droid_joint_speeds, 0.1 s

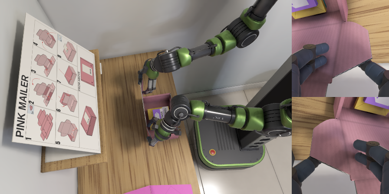R joints -22 10 88 -36 -72 -79, 614 -54 1001, 40 27 -88, -45 89 7, 42, tips 0 -29 145, 12 29 146, -12 31 146. L joints -10 2 97 -36 -73 -80, 590 177 1002, 44 -18 -88, 25 96 -7, 37, tips 0 26 144, 12 -26 146, -12 -29 146. Torso joints 818. Base. Camera 571 461 1966, 3 -43 -90, -100 4 -5

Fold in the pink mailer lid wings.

[0.10, 0.04, 0.06, 0.36, -0.38, 0.34, 0.73, 0.000, 0.000, 0.000, 0.000, 0.000, 0.000, 0.000, 0.000, 0.000, 0.08, 0.02, 0.06, 0.30, -0.35, 0.33, 0.74, 0.000, 0.000, 0.000, 0.000, 0.000, 0.000, 0.000, 0.000, 0.000, 0.000, 0.000, 0.000, 0.00]
